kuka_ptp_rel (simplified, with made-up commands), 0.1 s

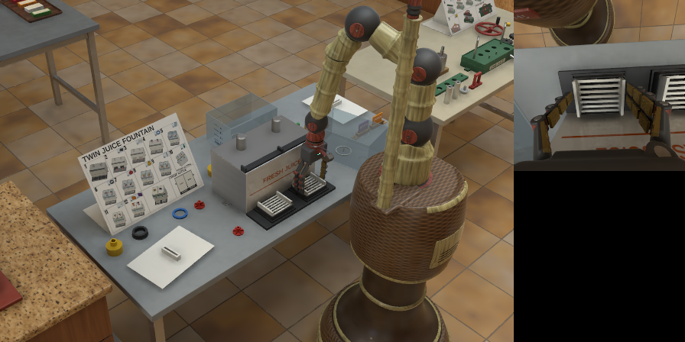R joints -23 1 52 114 -1 11 24, 348 132 52, 1 0 -100, 0 100 0, 110. Torso joints 192. Base. Camera -990 1608 1616, 59 -53 -61, -66 -75 1

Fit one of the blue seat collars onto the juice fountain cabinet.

PTP_REL {A1 0.00, A2 -0.64, A3 -0.44, A4 0.44, A5 0.03, A6 0.62, A7 -0.03}
